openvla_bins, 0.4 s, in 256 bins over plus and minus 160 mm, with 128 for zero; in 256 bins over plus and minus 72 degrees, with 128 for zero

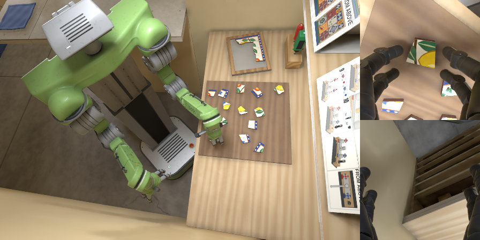R -111 320 1077, 18 38 91, 60 -78 21, 126, tips 18 -74 147, 18 74 147, -18 74 147, -18 -74 147. L 175 85 1158, 18 38 91, -36 -83 42, 50, tips 19 36 146, 18 -30 147, -18 -38 147, -18 38 146. Base. Camera 2050, -18 -38 -91

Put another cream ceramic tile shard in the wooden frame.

128 128 128 128 128 128 255 128 128 128 128 128 128 128 128 128 128 128 128 129 133 141 128 128 128 91 128 128 128 128 130 128 128 128 128 128 128 128 128 128 128
